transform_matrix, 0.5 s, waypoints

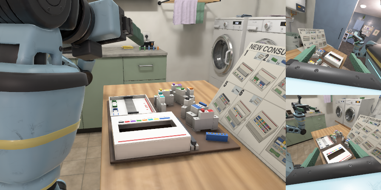R 283 -342 302, 61 72 -33, 79 -59 18, 94. L 401 131 343, 25 -97 -7, -96 -25 7, 110. Base. Camera 182 -755 344, 34 88 -33, 93 -36 -1
right matrix: 0.065 0.790 0.610 0.283 0.370 -0.587 0.720 -0.342 0.927 0.178 -0.330 0.302; gripper: 0.094
left matrix: 0.085 -0.965 0.250 0.401 -0.050 -0.255 -0.966 0.131 0.995 0.070 -0.070 0.343; gripper: 0.110
base: 0.000 0.000 0.000

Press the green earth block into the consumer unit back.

right matrix: 0.167 0.888 0.428 0.423 0.616 -0.433 0.658 -0.210 0.770 0.154 -0.620 0.231; gripper: 0.028
left matrix: 0.086 -0.965 0.250 0.402 -0.050 -0.254 -0.966 0.131 0.995 0.071 -0.070 0.342
